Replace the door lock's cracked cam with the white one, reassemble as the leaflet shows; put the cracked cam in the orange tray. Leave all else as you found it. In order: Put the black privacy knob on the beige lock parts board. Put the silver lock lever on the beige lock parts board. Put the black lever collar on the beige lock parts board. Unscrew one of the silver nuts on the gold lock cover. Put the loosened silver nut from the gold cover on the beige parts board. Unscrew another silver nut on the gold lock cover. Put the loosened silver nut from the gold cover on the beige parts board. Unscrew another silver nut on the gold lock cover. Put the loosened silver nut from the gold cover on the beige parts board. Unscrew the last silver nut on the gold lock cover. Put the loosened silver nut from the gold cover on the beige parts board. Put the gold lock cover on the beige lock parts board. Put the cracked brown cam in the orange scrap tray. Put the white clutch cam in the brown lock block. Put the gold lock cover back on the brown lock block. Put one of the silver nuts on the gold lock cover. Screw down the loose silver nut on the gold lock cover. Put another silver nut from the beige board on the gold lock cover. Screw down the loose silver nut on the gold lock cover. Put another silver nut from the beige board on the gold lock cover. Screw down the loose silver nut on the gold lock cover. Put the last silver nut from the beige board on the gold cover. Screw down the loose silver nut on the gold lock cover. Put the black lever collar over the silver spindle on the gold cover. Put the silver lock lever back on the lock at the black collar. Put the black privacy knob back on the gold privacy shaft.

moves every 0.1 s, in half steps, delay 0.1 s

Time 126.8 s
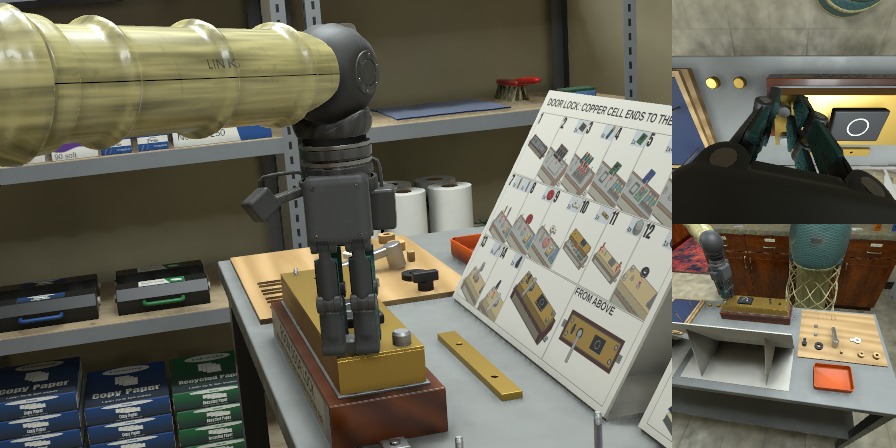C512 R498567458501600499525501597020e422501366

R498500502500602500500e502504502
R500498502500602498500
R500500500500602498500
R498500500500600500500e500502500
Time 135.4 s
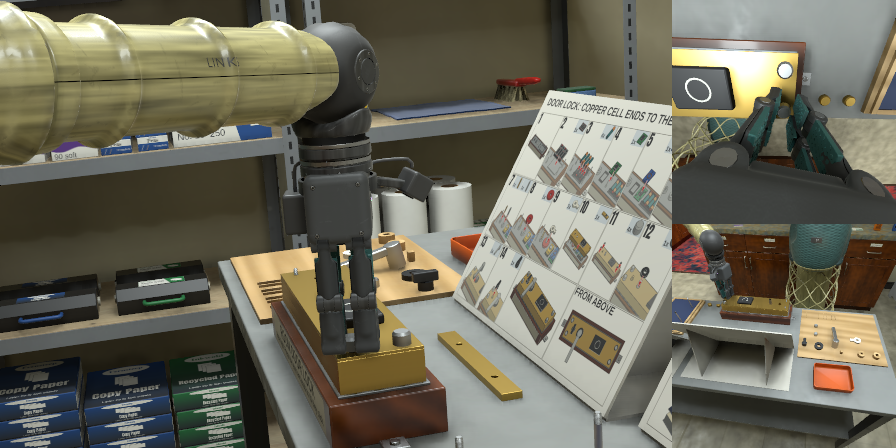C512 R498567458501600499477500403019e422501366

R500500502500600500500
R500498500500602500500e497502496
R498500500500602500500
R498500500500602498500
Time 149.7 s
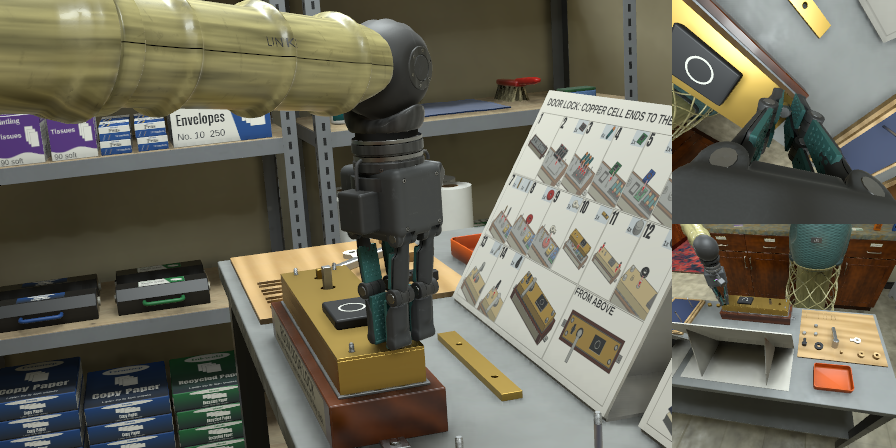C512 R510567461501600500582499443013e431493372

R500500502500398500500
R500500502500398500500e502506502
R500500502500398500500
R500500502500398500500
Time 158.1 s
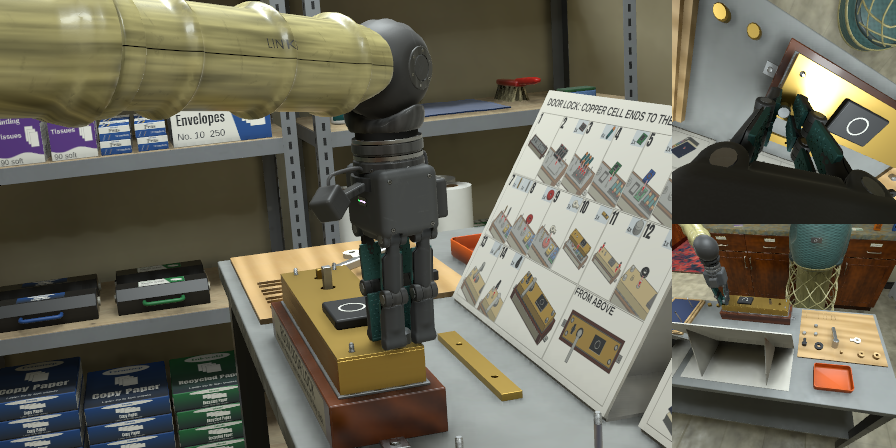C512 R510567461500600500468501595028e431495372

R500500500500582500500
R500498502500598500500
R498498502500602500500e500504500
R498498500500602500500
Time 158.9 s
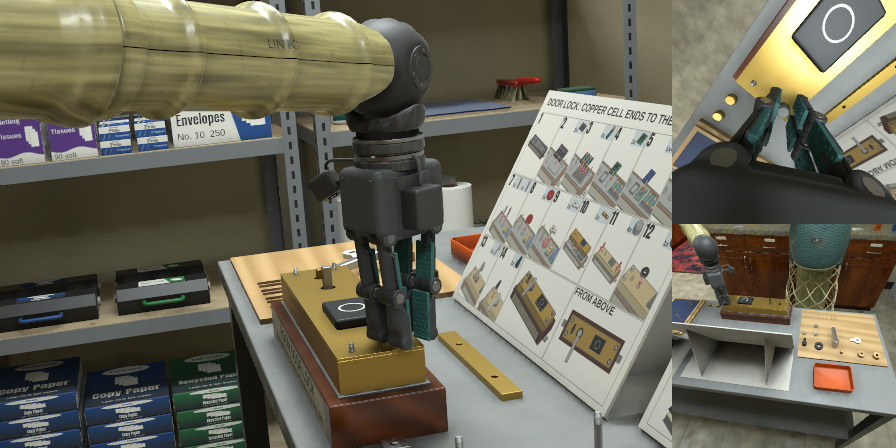C512 R510567461501600500588499548019e431495371

R500500500498602500500e502500502
R500498502500602500500
R500498502500602500500
R498498500500600500500e500500500
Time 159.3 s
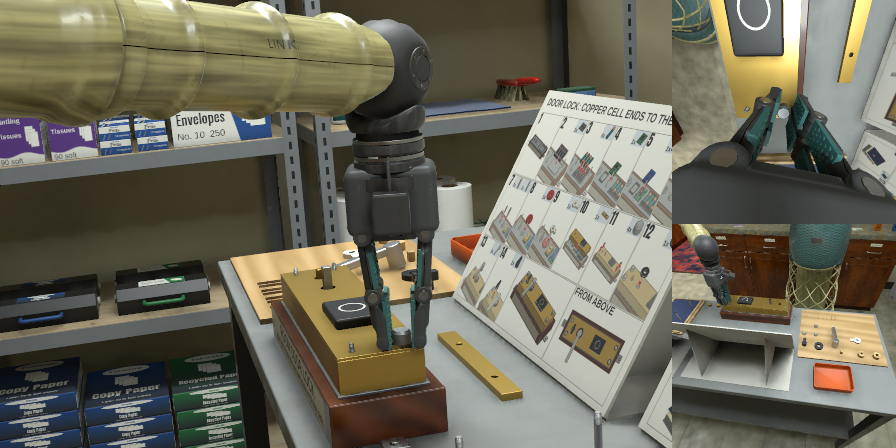C512 R510567461501600500596499474019e431494372

R498500502500600500500
R500500500500602500500
R500498502500602500500e500500500
R498498502500602500500
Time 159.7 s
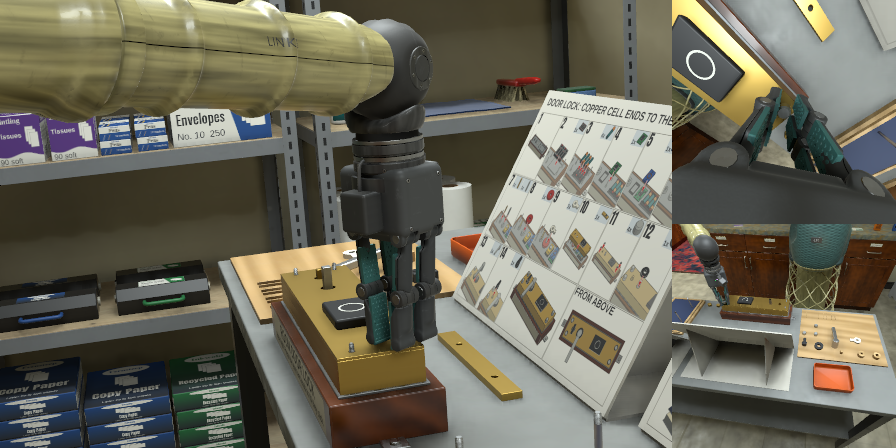C512 R510567461501600500544500410019e431494372

R498500500500602500500
R500498500500602500500e500502500
R500500502500602500500
R500500502500602500500
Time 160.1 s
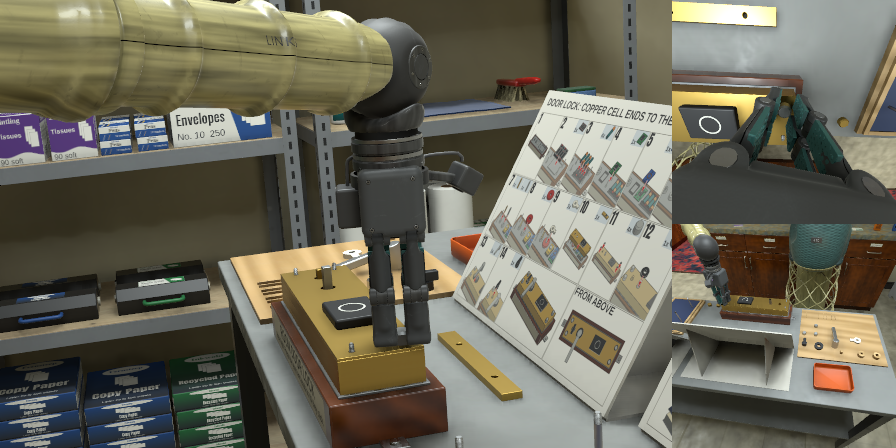C512 R510567461501600500469500405019e431494372

R500498502500602500500e500498500
R498498502500600500500
R498500500500600500500
R500500500500602500500e500500500
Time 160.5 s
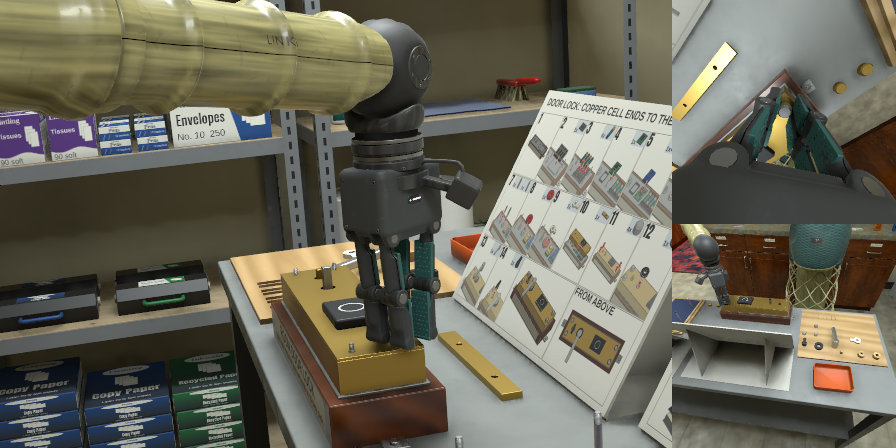C512 R510567461501600500417501444019e431493372

R500498502500602500500
R498500502500602500500
R498498502500582500500e500500500
R500498500500542500500
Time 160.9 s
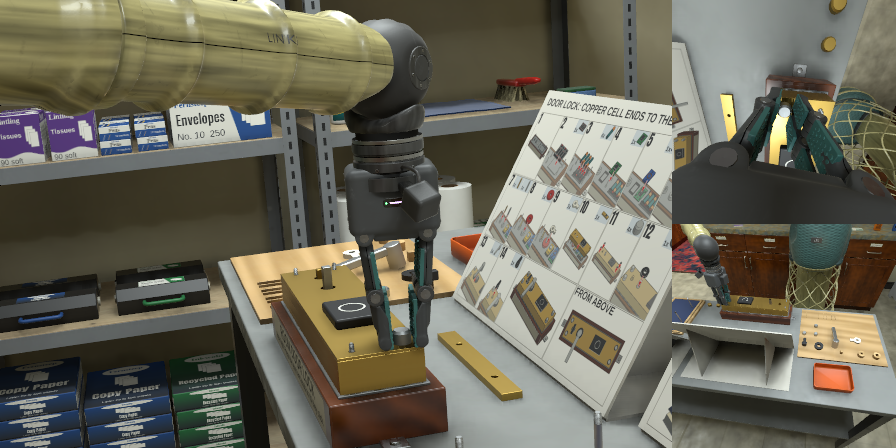C512 R510567462501600500401501511019e431492372

R500500500500512500481
hold
hold
hold
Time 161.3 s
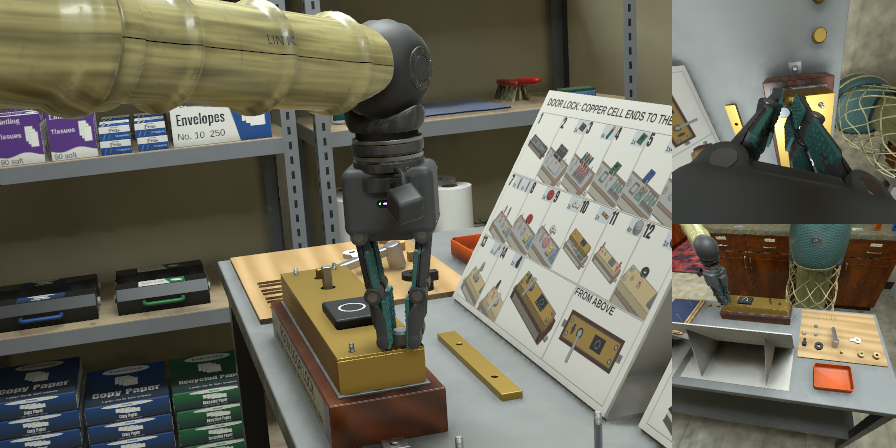C512 R510567461501600500401501517014e431493372

R500498502500480500500
R500498502500440500500
R500498502500410500500e502504502
R500498502500400500500
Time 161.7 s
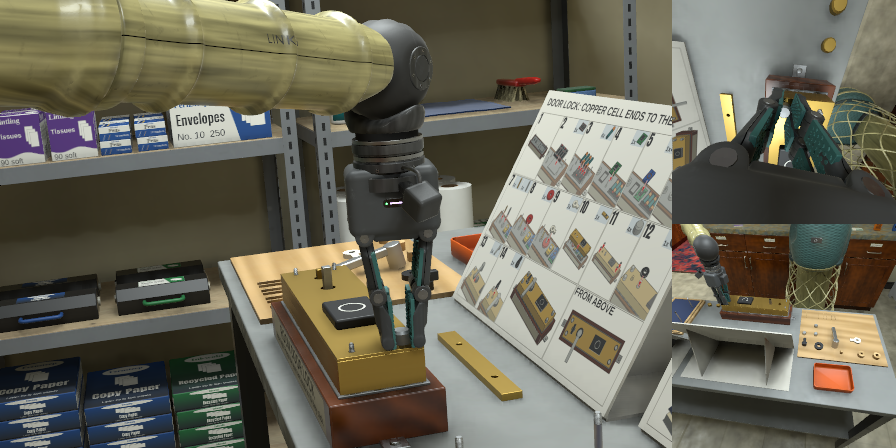C512 R510567461501600500402500479014e431493372

R500498502500398500500
R500498502500398500500e497504496
R500498502500398500500
R500498502500398500500
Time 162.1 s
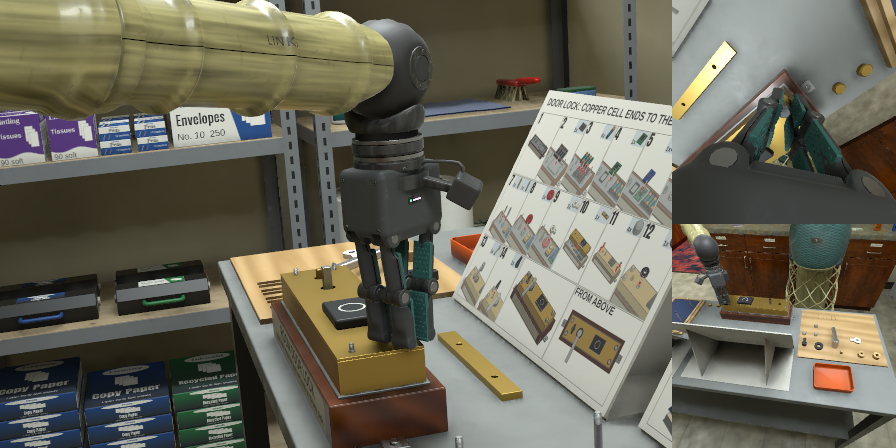C512 R510567461500600500453500412013e431493372

R500498502500398500500e497504496
R500498502500400500500
R500498502500400500500
R500498502500398500500e500502500
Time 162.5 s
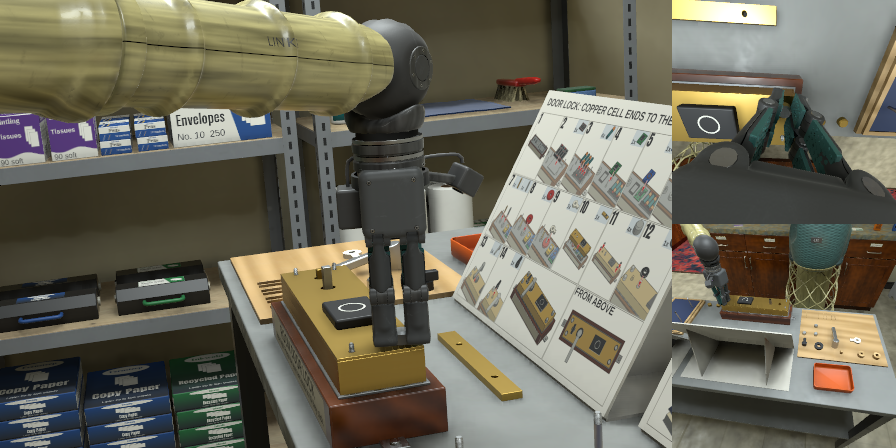C512 R510567461500600499517499402013e431493372

R500498502500398500500
R500498502500398500500
R500498502500398500500e497504496
R500498502500398500500
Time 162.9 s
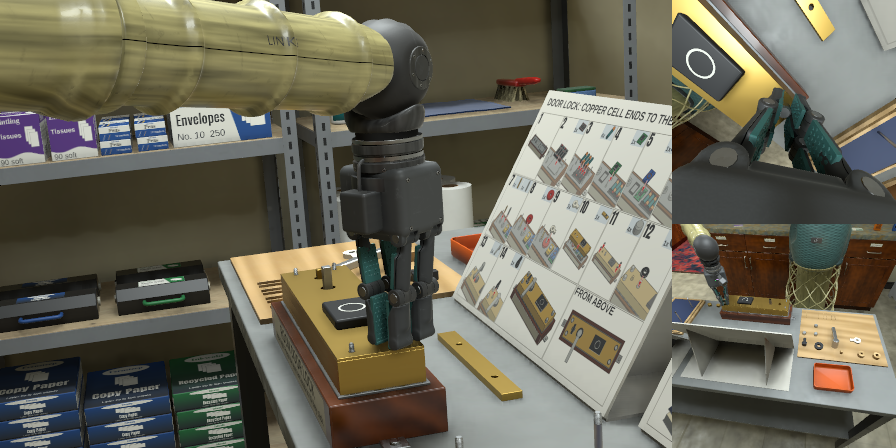C512 R510567461501600499581499441013e431494372

R500498502500398500500
R500498502500398500500e497504496
R500498502500396500500
R500498502500398500500
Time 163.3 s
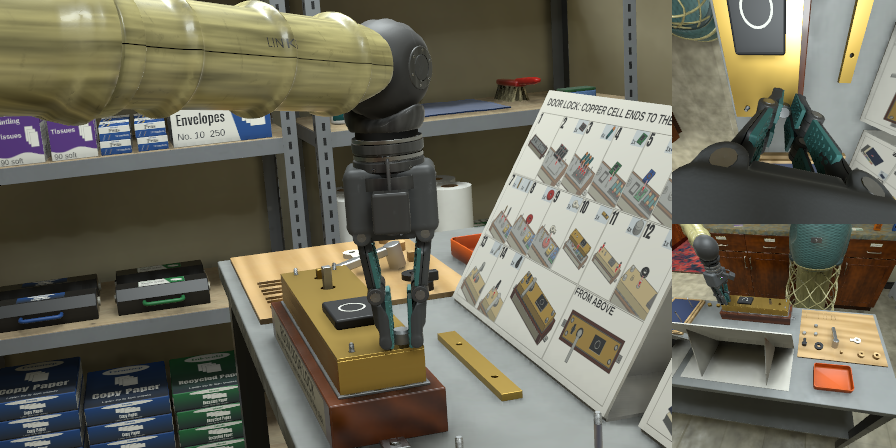C512 R510567461501600499599499514013e431494372

R500498502500398500500e500504500
R500498502500398500500
R500498502500400500500
R500498502500398500500e502504502
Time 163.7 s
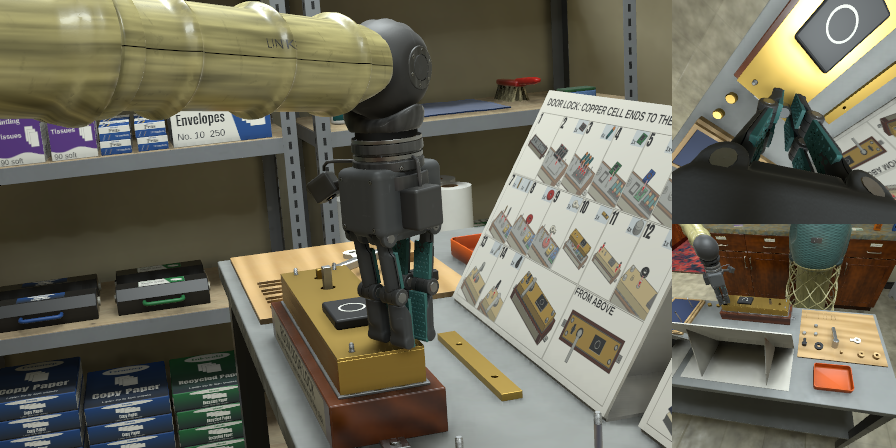C512 R510567461501600499562500578013e431494372

R500498502500398500500
R500498502500398500500
R500498502500398500500e500502500
R500498502500400500500
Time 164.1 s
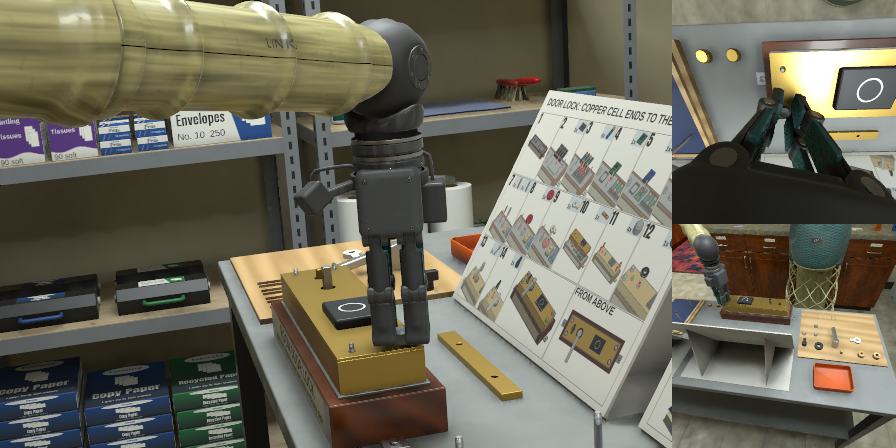C512 R510567461501600500481501598013e431495371

R500498502500432500500
R500500502500474500500
hold
hold
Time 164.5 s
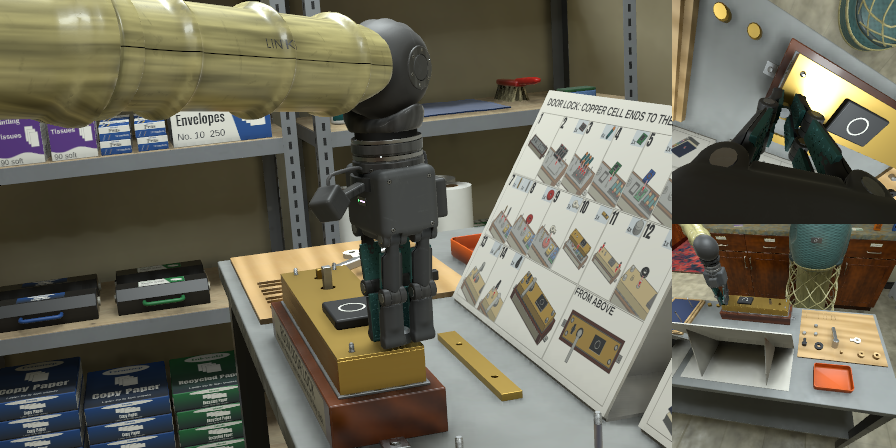C512 R510567461501600500461501592013e431495371

R500500502500502500514
R500500502500512500506
R498500502500546500500e502506502
R498498500500582500500
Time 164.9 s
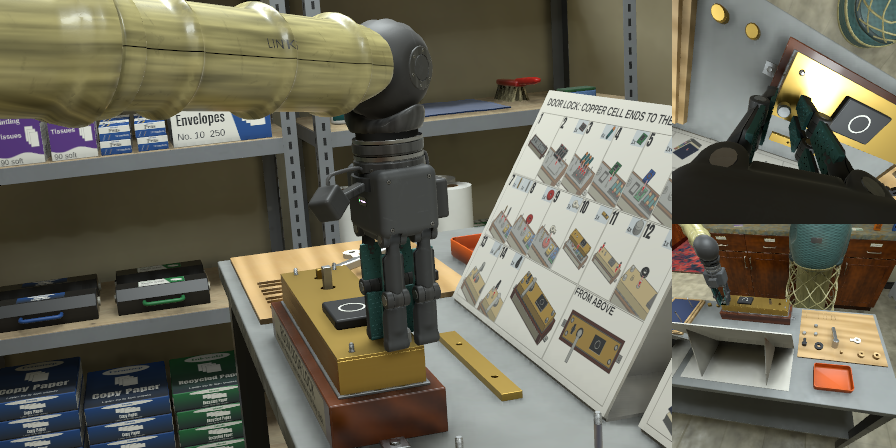C512 R510567462501600500475501597020e431495372

R498500500500600500500
R500498502500602500500e502500502
R498498502500600500500
R498500500500602500500
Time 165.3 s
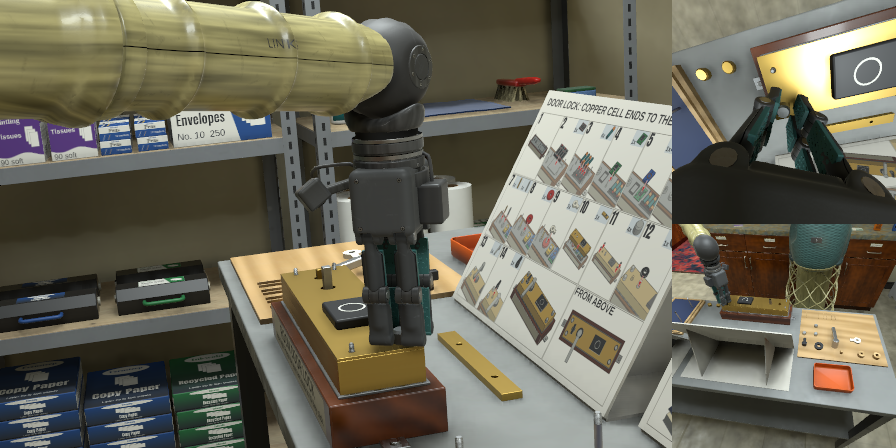C512 R510567461501600499548500588020e431495372

R500500500500602500500e500502500
R500498502500602500500
R500500502500600500500
R498498502500600500500e500498500
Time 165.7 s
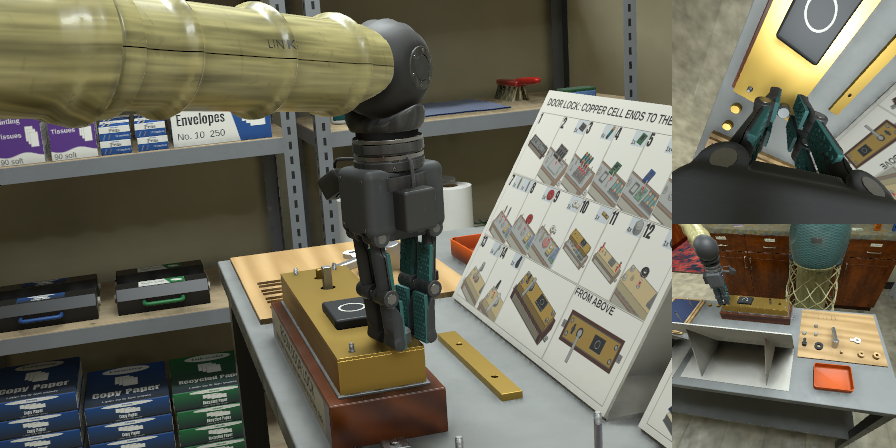C512 R510567461501600500595499531020e431494372

R498498500500602500500
R500500500500602500500e500502500
R500498502500602500500
R500498502500602500500
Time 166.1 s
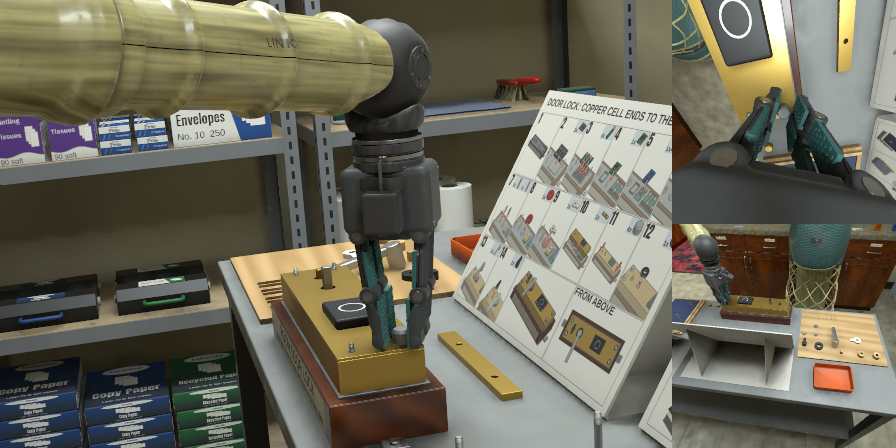C512 R510567461501600500585499448020e431494372

R498498502500602500500e500500500
R498500500500602500500
R500500500500602500500
R500498502500602500500e500498500
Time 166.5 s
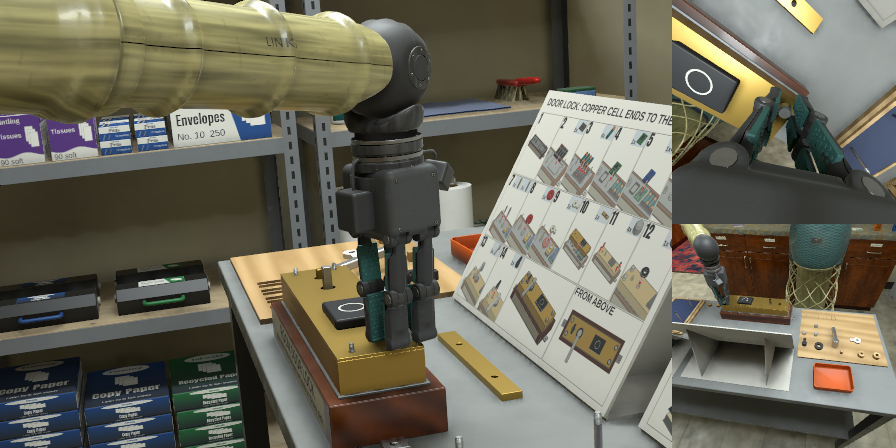C512 R510567461501600500526500403020e431493372

R498500502500600500500
R498500500500602500500e500502500
R500498500500602500500
R500500502500600500500e502502502
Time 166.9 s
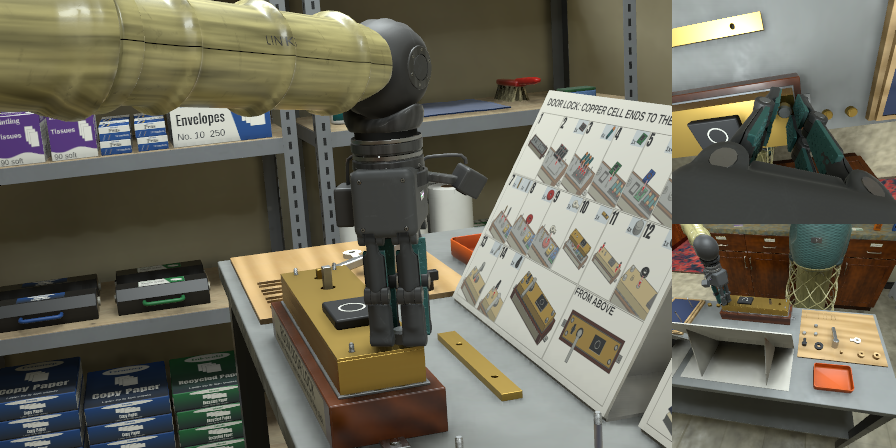C512 R510567461501600500460500408020e431493372

R500500502500600500500
R498500502500602500500
R498498500500602500500e500500500
R498498502500602500500
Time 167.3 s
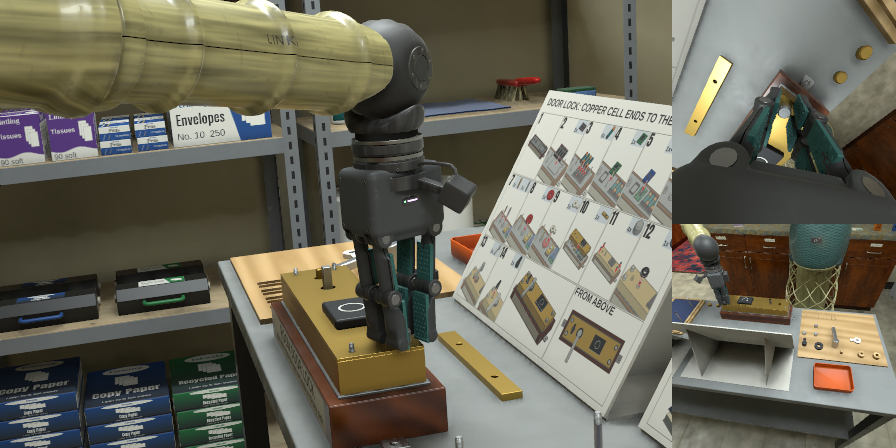C512 R510567461501600499405501470020e431493372

R500500500500602500500
R500498502500582500500e500500500
R500498502500542500500
R500500500500512500481
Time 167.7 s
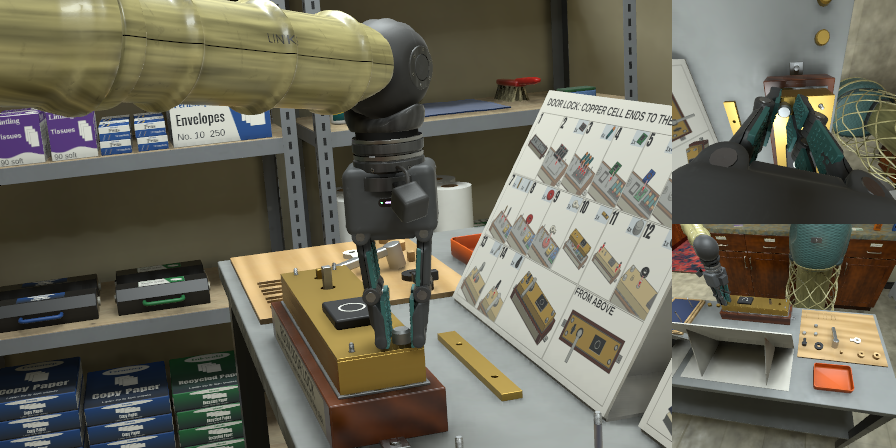C512 R510567461501600500401501517020e431493372

hold
hold
R500498502
R500498502500480500500
